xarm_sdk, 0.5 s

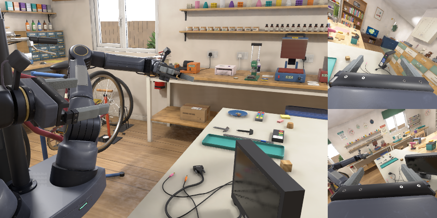R 344 -55 1217, 23 97 -7, 92 -24 -31, 110. L 301 533 1164, 92 -40 -7, -35 -87 35, 110. Camera 750 -471 1358, -45 84 -29, 88 47 0
right.set_servo_cartesian([344.0, -54.8, 1217.0, -102.8, -71.3, -1.1])
right.set_gripper_position(850)
left.set_servo_cartesian([301.3, 532.5, 1164.5, 101.1, -69.1, 56.2])
left.set_gripper_position(850)

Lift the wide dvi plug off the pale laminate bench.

right.set_servo_cartesian([344.7, -54.7, 1196.0, -102.8, -71.4, -1.2])
left.set_servo_cartesian([301.7, 532.9, 1144.0, 101.2, -69.1, 56.1])
